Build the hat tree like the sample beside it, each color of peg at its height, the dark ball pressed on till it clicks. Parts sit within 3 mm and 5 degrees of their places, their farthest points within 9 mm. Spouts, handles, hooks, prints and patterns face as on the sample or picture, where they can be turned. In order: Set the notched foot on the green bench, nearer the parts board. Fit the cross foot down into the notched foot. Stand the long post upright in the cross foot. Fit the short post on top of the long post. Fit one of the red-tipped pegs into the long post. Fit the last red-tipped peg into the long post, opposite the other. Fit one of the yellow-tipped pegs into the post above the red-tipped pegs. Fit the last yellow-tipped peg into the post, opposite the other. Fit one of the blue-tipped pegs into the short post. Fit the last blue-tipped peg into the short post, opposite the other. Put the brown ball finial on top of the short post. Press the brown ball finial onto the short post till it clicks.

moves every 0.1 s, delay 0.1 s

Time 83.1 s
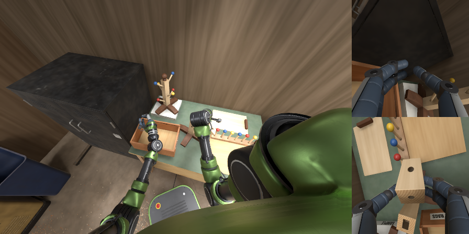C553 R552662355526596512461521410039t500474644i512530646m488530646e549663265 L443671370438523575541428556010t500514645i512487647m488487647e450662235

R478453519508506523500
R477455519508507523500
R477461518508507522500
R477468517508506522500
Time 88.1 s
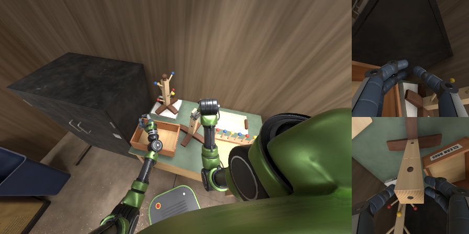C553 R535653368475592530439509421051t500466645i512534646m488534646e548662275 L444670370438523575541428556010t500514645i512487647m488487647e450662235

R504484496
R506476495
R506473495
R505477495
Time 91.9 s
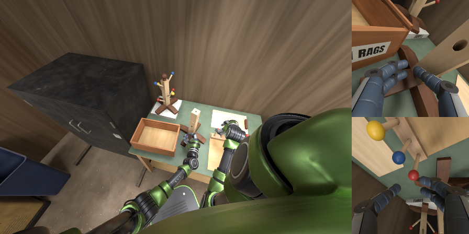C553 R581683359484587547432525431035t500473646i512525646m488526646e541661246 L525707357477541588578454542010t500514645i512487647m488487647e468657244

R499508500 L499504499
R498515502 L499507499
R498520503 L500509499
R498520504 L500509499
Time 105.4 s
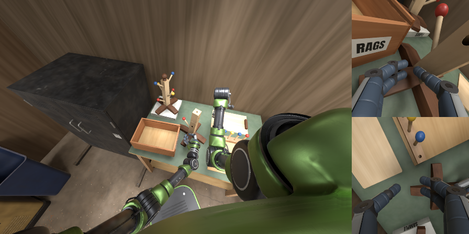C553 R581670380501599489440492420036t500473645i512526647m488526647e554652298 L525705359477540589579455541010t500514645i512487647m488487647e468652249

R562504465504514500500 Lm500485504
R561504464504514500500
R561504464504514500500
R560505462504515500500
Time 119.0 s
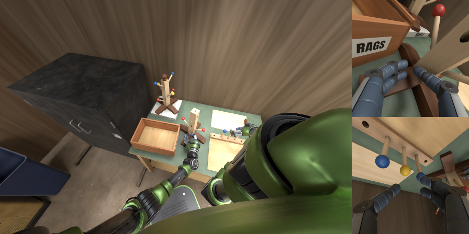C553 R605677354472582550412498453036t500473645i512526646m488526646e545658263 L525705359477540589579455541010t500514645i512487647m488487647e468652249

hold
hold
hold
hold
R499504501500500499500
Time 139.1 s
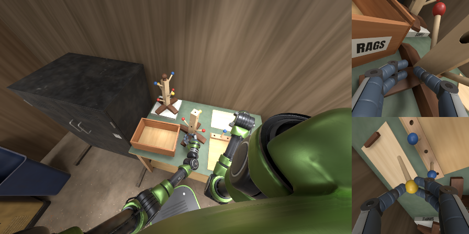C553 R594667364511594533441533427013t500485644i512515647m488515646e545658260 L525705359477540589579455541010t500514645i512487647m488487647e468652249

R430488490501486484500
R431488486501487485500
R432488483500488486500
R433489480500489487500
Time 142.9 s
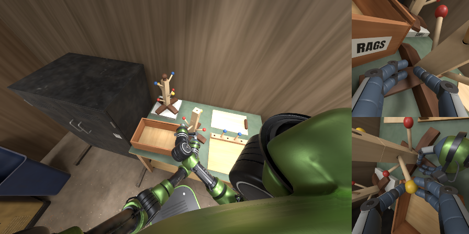C553 R515668348517581556511555417013t500485645i512514646m488515646e568654245 L525706360477540589579454541009t500514645i512487647m488488647e469652250

hold
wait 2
R502502503t500525488i500476488m500479491
R502501504499500500500t500528485i500473486m500476489
R503500505499500501500t500529484m500476488
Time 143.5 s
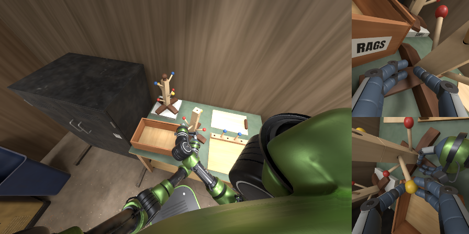C553 R515668348517581556511555417013t500485644i512514646m488515646e568654245 L525705360477540589579454541009t500514645i512487647m488488647e469652250

R504500506497500502500i500472485
R505499507496500503500
R506498508495500504500 Lm500483503
R506498509494500504500
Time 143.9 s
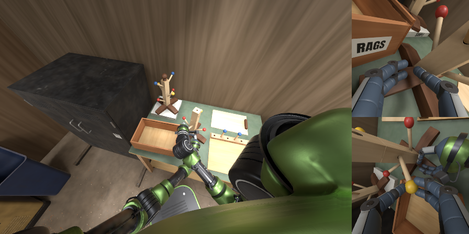C553 R516667349515583554510553416012t500485644i512514646m488514645e566654245 L525706360477540589579454541009t500514645i512487647m488488647e469652250

R506498509494500504500
R506498508494500504500
R506499508495500504500
R507499509495500504500 Lm500482504
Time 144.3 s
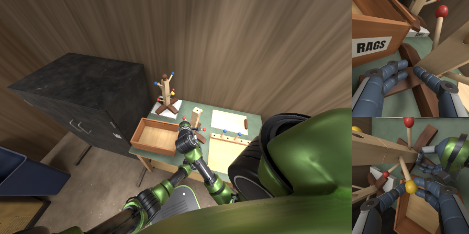C553 R517665350510588547507547412012t500485644i512514646m488514645e562655246 L525706360477540589579454541009t500514645i512487647m488488646e469652250

R507500510494500503500
R507501510494500503500
R508503510495500503500
R508504511495500503500t500530482i500474488m500476489
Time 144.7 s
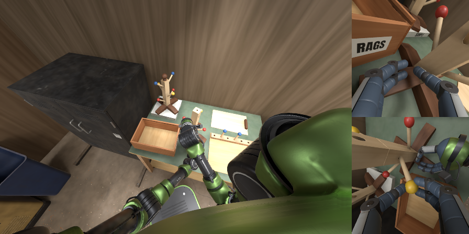C553 R518663352505591541505541409012t500485644i512515646m488515645e558656248 L525706360478540589579454541009t500514645i512487647m488488647e469652251

R508505511495500503500
R507504510495500503500 Lm500482503
R506505509496500502500
R506506509497500502500
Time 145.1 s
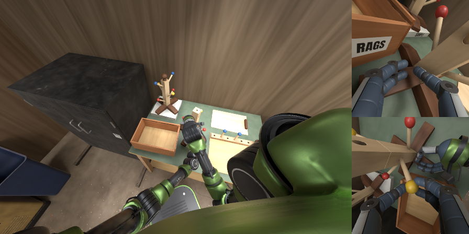C553 R520664354502593536503536407012t500486644i512515646m488515645e554657250 L525705360477540589579454541009t500514645i512487647m488488647e469652250

R506506508498500501500
R505507507 Lm500481504
R505507506499500500500
hold
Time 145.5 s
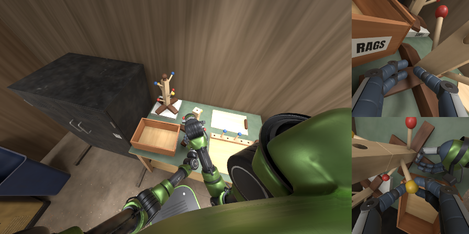C553 R521664356500594534503534406012t500486644i512515646m488515645e553657251 L525705360477540589579454541010t500514645i512487647m488488647e469652250

hold
hold
R501503503t500522489i500479491m500481492
R500501501t500508497i500492498m500493498
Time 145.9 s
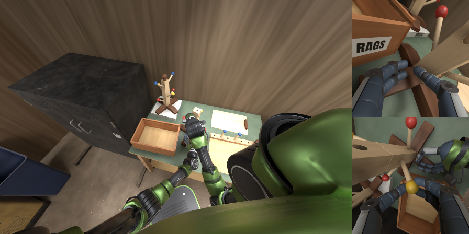C553 R521664356500594533502533406012t500486644i512515646m488515645e553657252 L525705360478540589579454541010t500514645i512487647m488487647e469652250

R499500501t500499500i500501500m500501500
Rt500498500i500502500m500502500
Rt500497500i500503500m500503500
Rt500496500i500503500m500503500
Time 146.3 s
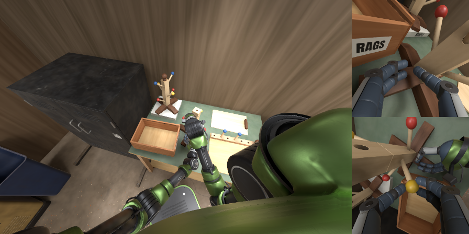C553 R521664356500594533503533406019t500483644i512519647m488519646e553657252 L525705359477540589579454541010t500514645i512487647m488487647e469652250

Rt500492501i500508500m500508501
Rt500492501i500509499m500508500
Rt500494501i500505499m500506500
Ri500501500m500502500
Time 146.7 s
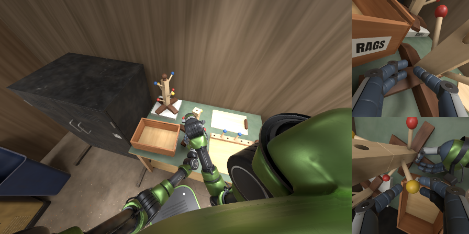C553 R521664356500594533503533406034t500475645i512527646m488526646e553657252 L525705359477540589579455541010t500514645i512487647m488487647e469652249

Rt500498500
Rt500499500
R500501500
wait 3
R500498499
R499495497
R498491495499502499500
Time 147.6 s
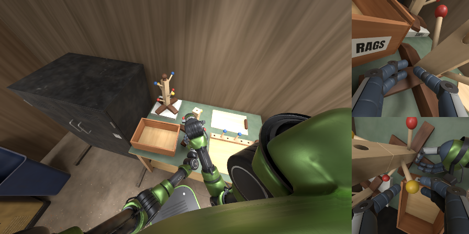C553 R521664355500594533503533406036t500473645i512526647m488527646e553657251 L525705359477540589579455541010t500514645i512487647m488487647e469652249

R498487494499504498500
R499484493498508496500
R501483491498511495500
R507485491497516494500
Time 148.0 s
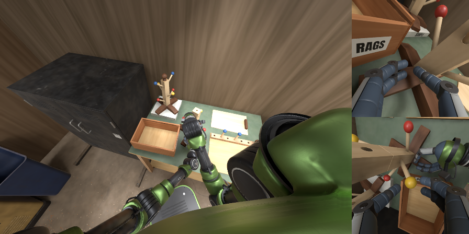C553 R520659353505595532498532405036t500473645i512526647m488527646e552658254 L525705359477540589579455541010t500514645i512487647m488487647e468652249

R515490491497519494500
R526497492498522495500
R536504493500522496500 Lm500482504
R547510496501522499500
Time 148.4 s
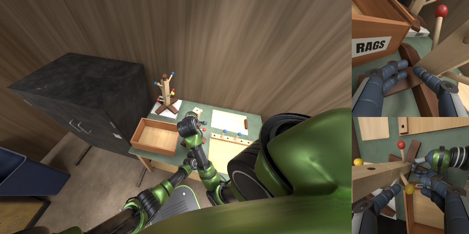C553 R529657350519595526476530408036t500473645i512526647m488527646e551658258 L525705359477540589579455541010t500514645i512487647m488487647e469652249

R554514500502521502500
R561517505503519505500
R564518509504517507500 Lm500483503
R567518511505516508500
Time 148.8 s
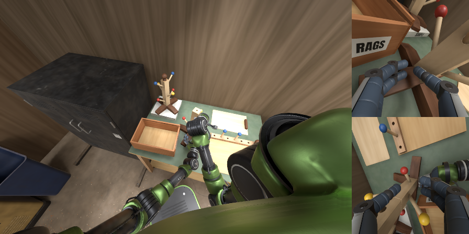C553 R548662351520595524454531417036t500473645i512526647m488527646e551657251 L525705359477540589579455541010t500514645i512487647m488487647e468652249

R568518512506516509500
R568518512507515510500
R567518512508515510500
R563520511508514510500
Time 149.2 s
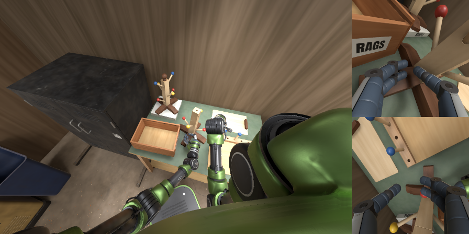C553 R571668355513595528436530429036t500473645i512526647m488527646e545657249 L525705359477540589579455541010t500514645i512487647m488487647e468652249

R557521510507513509500 Lm500483504
R546520508506511508500
R534518507505508506500
R521514505504505504500
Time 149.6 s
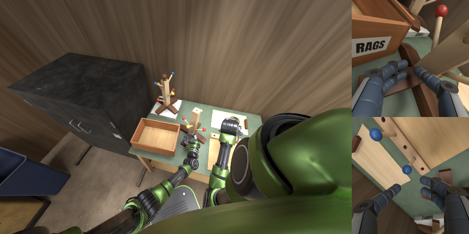C553 R588675358507594534424527441036t500473645i512526647m488527646e543658253 L525705359477540589579455541010t500514645i512487647m488487647e468652249

R511511503503503502500
hold
R501503501
hold
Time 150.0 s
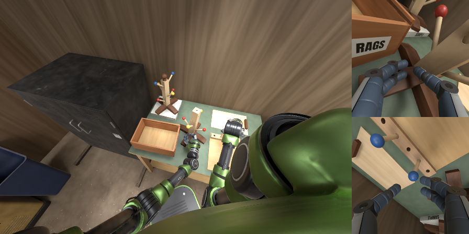C553 R591678358506593536422527444036t500473645i512526647m488527646e542658253 L525705359477540589579455541010t500514645i512487647m488487647e468652249

hold
R500500500
hold
R500502500
R500506501
R500513502499500500500
R500520504 Lm500484504
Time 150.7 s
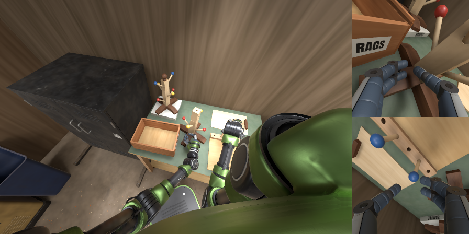C553 R591679359506593536422527444036t500473645i512526647m488527646e542658253 L525705359477540589579455541010t500514645i512487647m488487647e468652249

R500523504
R500520504
R500513502
R500507501
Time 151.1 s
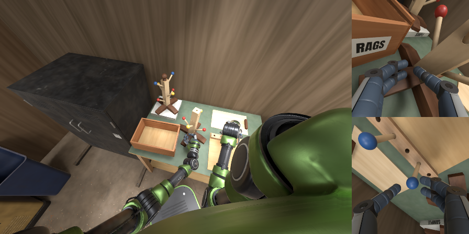C553 R591686360506593535422526443036t500473645i512526647m488527646e542657253 L525705359477540589579455541010t500514645i512487647m488487647e468652249

hold
hold
hold
Rt500503500i500496500m500496500
Rt500504500i500495500
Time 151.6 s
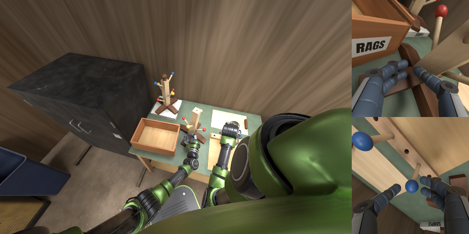C553 R591687360506593535422527443035t500474645i512525647m488526646e542657252 L525705359477540589579455541010t500514645i512487647m488487647e468652249

Ri500495500m500496500
Rt500504500i500495500m500496500
Rt500504500i500495500m500496500
Rt500504500i500495500m500496500
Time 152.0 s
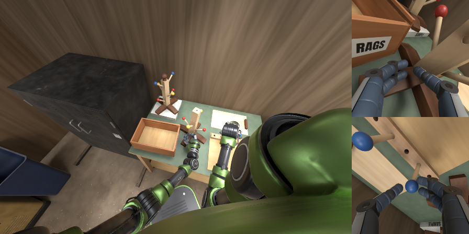C553 R591687360506593535422527443025t500478645i512520647m488521646e542657252 L525705359477540589579455541010t500514645i512487647m488487647e468652249

Rt500504500i500495500m500496500
Rt500504500i500495500m500496500
Rt500499500i500500499m500496500
Ri500500499m500496500
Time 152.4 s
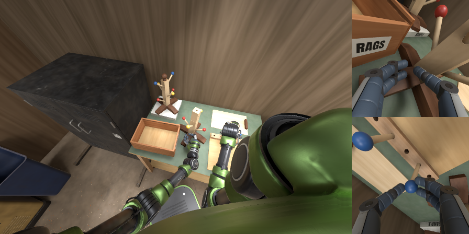C553 R591687360506593535422527443018t500481645i512516647m488517646e542657252 L525705359477540589579455541010t500514645i512487647m488487647e468652249

Rm500496500
Rt500501500i500499500m500501500
Rt500509497i500494498m500496498
Rt500513495i500491497m500493497
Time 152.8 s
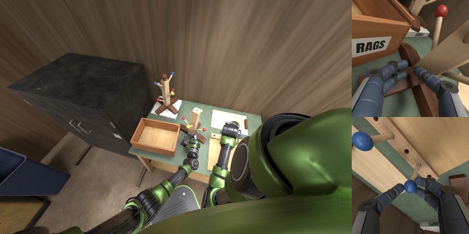C553 R591687360506593535422527443018t500481645i512516646m488515646e542657252 L525705359477540589579455541010t500514645i512487647m488487647e468652249

Rt500512496i500491497m500491497
Rt500513495i500489496m500489495
Rt500514495i500488496m500486495
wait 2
R500498500t500514494
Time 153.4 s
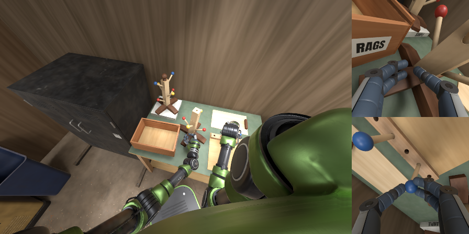C553 R591687360506593535422527443013t500483644i512513645m488514646e542657252 L525705359477540589579455541010t500514645i512487647m488487647e468652249

R500496500
R500491500
R499486501
R498480502
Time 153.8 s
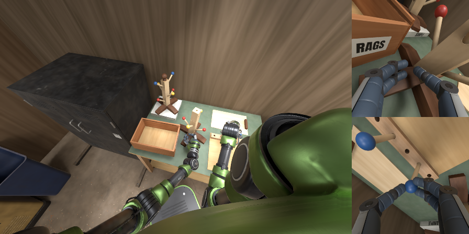C553 R591685360506593535422527443013t500484644i512513646m488514646e542658253 L525705359477540589579455541010t500514645i512487647m488487647e468652249

R496475505499499499500
R492471510497498497500
R486469518496496495500
R477468528494495492500t500511496m500486494
